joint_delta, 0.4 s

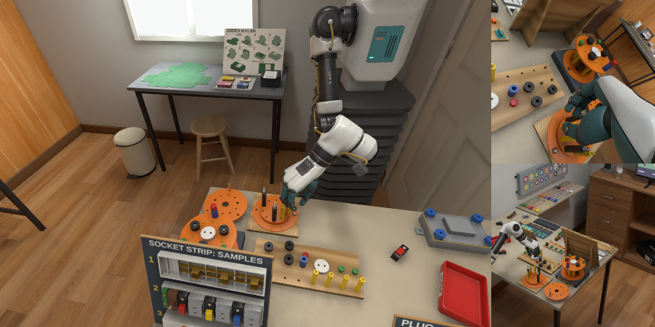R joints 24 -6 96 -40 -99 53, 492 -287 141, -1 0 -100, 42 -91 0, 14, tips 15 33 124, 23 62 125, 6 62 125, -10 40 66, -22 39 59. Torso joints 387. Base. Camera 954 -385 685, -76 -7 -65, -6 100 -4

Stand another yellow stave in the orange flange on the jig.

R601509302574645448501t500500500i501499500m500500500r500500500l500500500 B500500500
